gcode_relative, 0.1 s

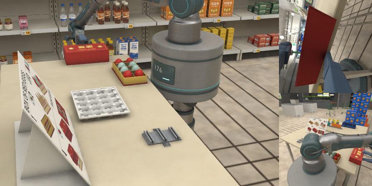R 298 -462 2, 39 85 -35, -14 -32 -94, 88. Base. Camera 1293 1113 673, -60 -67 -43, -75 66 2

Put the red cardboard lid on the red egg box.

G91 G1 X-0.3 Y-0.1 Z-0.2 A0.1 B0.1 C0.1 S87.6
